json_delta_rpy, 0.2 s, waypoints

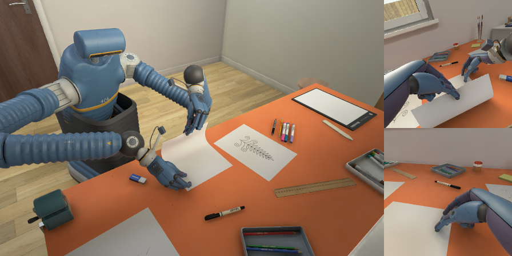R 870 -228 14, 34 58 -74, 87 -50 0, 13, tips 15 20 145, 15 62 142, 6 34 80, -9 31 70. L 789 -100 108, -3 -52 -85, -92 35 -18, 0, tips 16 -29 144, 15 -42 143, 6 -36 77, -9 -33 62. Camera 1174 -668 662, -43 66 -61, 83 55 2

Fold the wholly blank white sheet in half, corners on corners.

{"right": {"position": {"x": -0.8, "y": -0.1, "z": -5.6}, "rotation": {"roll": -0.3, "pitch": 0.3, "yaw": -0.1}, "thumb": {"thumb_x": -6.9, "thumb_y": -0.9, "thumb_z": -0.7}, "index": {"index_x": -0.5, "index_y": 0.5, "index_z": 0.0}, "middle": {"middle_x": 0.7, "middle_y": 0.5, "middle_z": 0.5}}, "left": {"position": {"x": 34.9, "y": -15.4, "z": 1.4}, "rotation": {"roll": 3.4, "pitch": 8.5, "yaw": 0.3}, "thumb": {"thumb_x": -0.2, "thumb_y": -20.6, "thumb_z": -1.4}, "index": {"index_x": 3.6, "index_y": 19.8, "index_z": -10.8}, "middle": {"middle_x": 0.0, "middle_y": 0.0, "middle_z": -3.9}, "ring": {"ring_x": 0.0, "ring_y": -1.0, "ring_z": -3.0}}}
